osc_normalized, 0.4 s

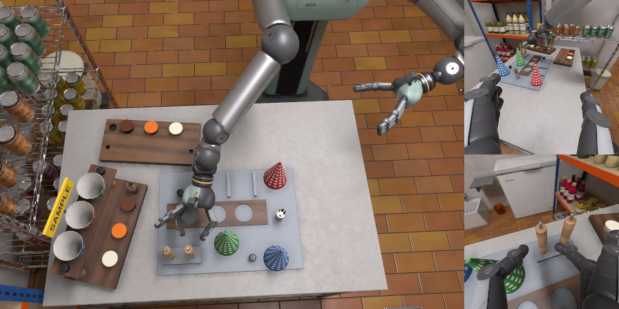R 837 -453 139, 82 -22 -53, -25 -97 1, 43, tips 0 -31 145, 23 102 130, 0 29 146, -23 102 130. L 512 83 260, 29 -90 -34, -96 -27 -9, 126, tips 0 76 145, 23 -74 147, 0 -74 147, -23 -74 147. Base. Camera 1062 -355 1255, -39 2 -92, 4 100 1

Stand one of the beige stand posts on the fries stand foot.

[0.077, -0.030, -0.057, 0.000, 0.000, 0.000, 0.32, 0.000, 0.000, 0.000, 0.000, 0.000, 0.000, 0.000, 0.000, 0.000, 0.000, 0.000, 0.000, 0.000, 0.000, 0.000, 0.000, 0.000, 0.000, -1.00, 0.000, 0.000, 0.000, 0.000, 0.000, 0.000, 0.000, 0.000, 0.000, 0.000, 0.000, 0.000, 0.000, 0.000, 0.000]
